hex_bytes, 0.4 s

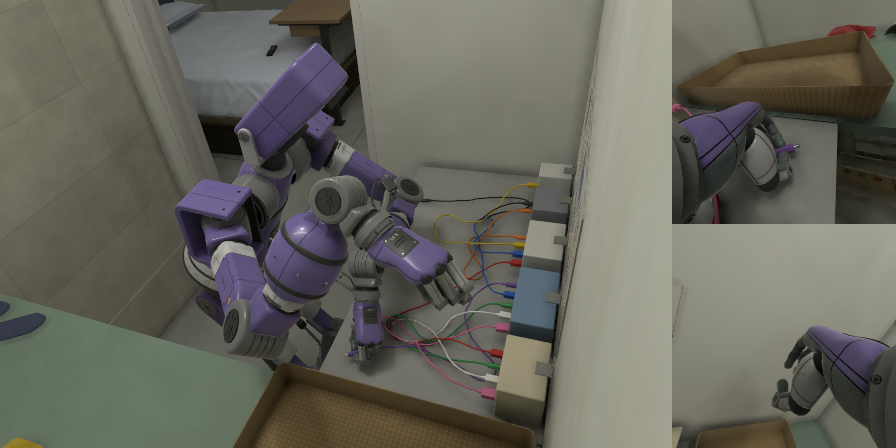R 84 568 504, 40 89 -23, 55 -43 -72, 10, tips 17 29 107, 18 65 108, 7 43 74, -10 41 66. L -103 1002 754, -33 94 -8, -24 0 97, 1, tips 17 -35 106, 18 -57 108, 6 -44 68, -10 -40 60. Base. Camera 1015, -9 62 78, 99 15 0

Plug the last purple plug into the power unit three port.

800800800800800800E478008008008008008008008008008008008008787FD6B0800800800FE98008008008008008008008007F48007F37F1800800800
